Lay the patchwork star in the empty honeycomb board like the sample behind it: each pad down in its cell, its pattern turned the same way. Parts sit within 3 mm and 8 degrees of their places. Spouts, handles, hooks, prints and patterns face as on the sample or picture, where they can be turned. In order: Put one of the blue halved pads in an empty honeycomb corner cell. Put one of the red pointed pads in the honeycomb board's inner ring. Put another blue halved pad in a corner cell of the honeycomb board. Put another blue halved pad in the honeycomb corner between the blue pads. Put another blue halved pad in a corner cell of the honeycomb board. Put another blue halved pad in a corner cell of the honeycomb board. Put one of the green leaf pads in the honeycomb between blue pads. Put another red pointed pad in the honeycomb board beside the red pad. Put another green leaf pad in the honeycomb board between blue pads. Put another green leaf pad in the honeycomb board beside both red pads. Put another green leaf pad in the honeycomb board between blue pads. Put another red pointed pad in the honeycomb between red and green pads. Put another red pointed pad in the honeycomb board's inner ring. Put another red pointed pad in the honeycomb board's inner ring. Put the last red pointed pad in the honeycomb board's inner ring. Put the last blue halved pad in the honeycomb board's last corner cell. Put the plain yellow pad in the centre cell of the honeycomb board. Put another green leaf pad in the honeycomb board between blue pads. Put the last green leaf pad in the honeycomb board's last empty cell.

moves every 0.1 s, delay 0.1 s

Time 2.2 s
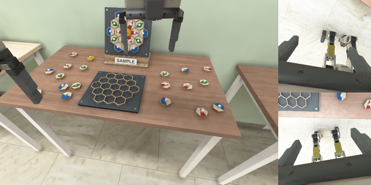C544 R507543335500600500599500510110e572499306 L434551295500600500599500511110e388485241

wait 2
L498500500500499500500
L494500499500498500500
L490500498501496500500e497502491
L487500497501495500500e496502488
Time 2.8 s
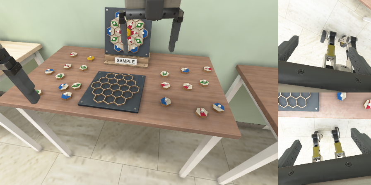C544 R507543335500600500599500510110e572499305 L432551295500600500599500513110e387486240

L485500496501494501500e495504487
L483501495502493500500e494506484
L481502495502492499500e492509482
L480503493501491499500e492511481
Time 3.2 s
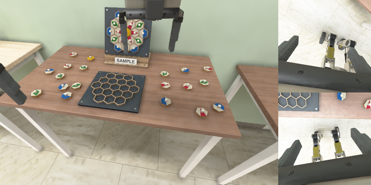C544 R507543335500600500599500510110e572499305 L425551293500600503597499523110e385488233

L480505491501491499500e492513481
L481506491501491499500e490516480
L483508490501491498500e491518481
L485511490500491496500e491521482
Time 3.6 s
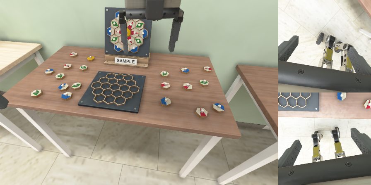C544 R507542335500600500599500510110e572499306 L416554289502600505593496536110e381494225

L489513490500492496500
L493515491500494496500
L497516492500495495500e491528491
L501517494499496495500e490532495
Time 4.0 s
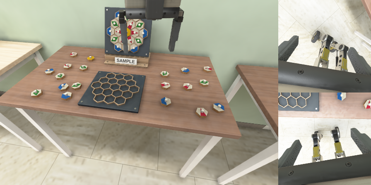C544 R507542335500600500599500510110e572499306 L412560285509599505588490546110e377504217

L505518496499498495500e492531500
L509518497499500496500e493530503
L512517498499501496500e495527508
L515516500498503497500e494526512
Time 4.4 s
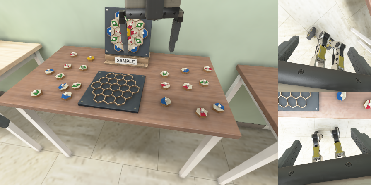C544 R507542335500600500599500510110e572499306 L415568283516599505586483548110e373518217

L516515502498504498500e495523517
L517513502499505499500e497519519
L518511502499506500500e499518520
Re500499499 L518509503500507502500e500514522
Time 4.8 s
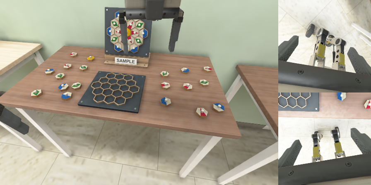C544 R507543335500600500599500510110e572499305 L423574284519598501589482542110e371528223

L516508503500507503500e499509522
L515506503500508504500e500505525
L513505502500507504500e502501523
L510504502500506505500e501500520
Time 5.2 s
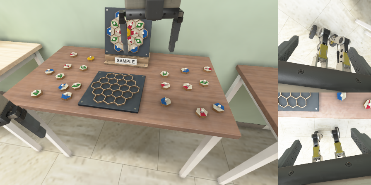C544 R507543335500600500599500510110e572499305 L429577285514599499594487532110e371533233

L508504502501506505500e502497518
L507503502501506505500e502497516
L505501501501505505500e502497514
L503501501501504504500e502496512
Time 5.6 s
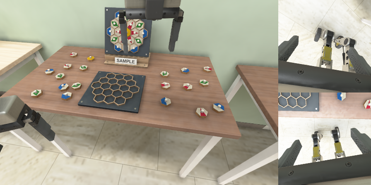C544 R507542335500600500599500510110e572499305 L433579286506600499597494524110e372532242

L502501501501503504500
L502501501500502503500
L501500501500501502500e501497506
L500500500500501501500e501496503
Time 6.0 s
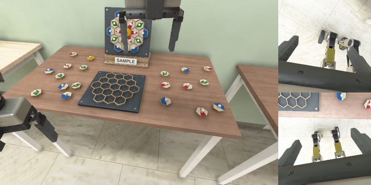C544 R507542335500600500599500510110e572499305 L434579287501600500598499520110e373531246

Le500498501
hold
hold
hold
B501500502
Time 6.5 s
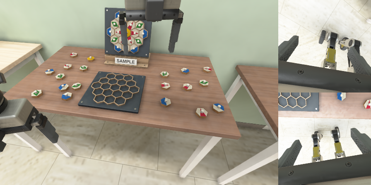C544 R507543335500600500599500510110e572499305 L434579287500600500598500519110e374530247

B503500509
B506500520
B510500532
R499500500 B514501543
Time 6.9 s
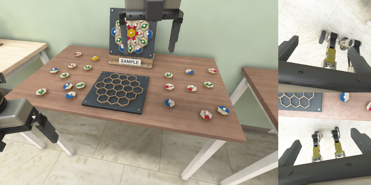C544 R507543335500600500599500510110e573499304 L434579287500600500598500519110e374530248

B517501552
B520501559
R499500500 B522501565
L499500500 B523501571
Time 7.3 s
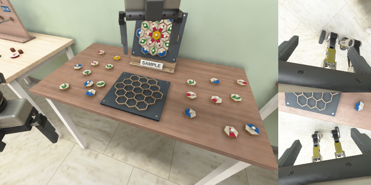C544 R506543335500600500599500510110e574499302 L434579287500600500598500519110e374530249

L499500499500499500500 B524502575
B525502576
B525502575
B524502574
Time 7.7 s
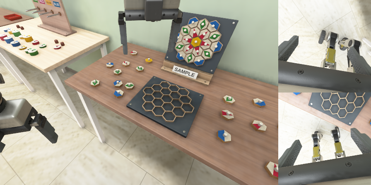C544 R506543335500600500599500510110e574499302 L434579286500600500598500520110e374530249

B523502571
B521501565
B519501558
B516501550
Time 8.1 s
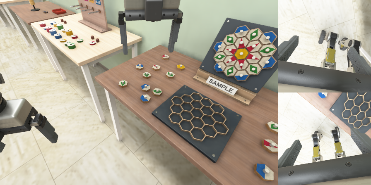C544 R506543334500600500599500510110e573499303 L434579286500600500598500520110e374530248

L500500500 B513500541
B510500531
L501500501 B507500521
R501500500 L501500501500501500500
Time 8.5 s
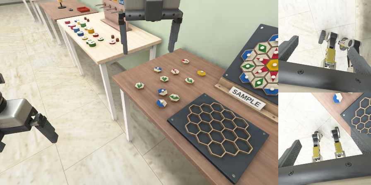C544 R506543335500600500599500510110e572499305 L434579286500600500598500520110e374530247

B501500498
B503500488
B506500478
R501501501 B509500468
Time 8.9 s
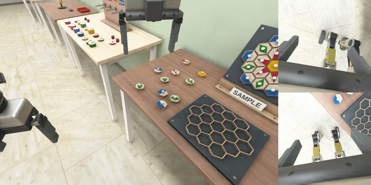C544 R507543335500600500599500510110e571499306 L434579287500600500598500519110e373530246

B512500459
R501500500 L501500501 B514499451
B516499444
B517499438
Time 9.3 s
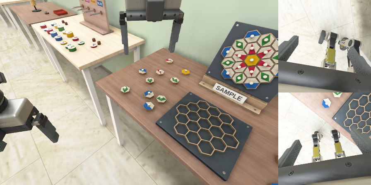C544 R507543335500600500599500510110e570499306 L434580287500600500598500519110e373530243

B518499432
R501500500 B520499427
B521498424
B522498423
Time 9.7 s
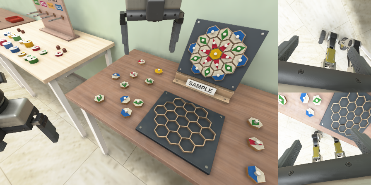C544 R507543335500600500599500510110e570499306 L434580287500600500598500519110e373530242

B522498422
B521499422
B520499424
B520499428
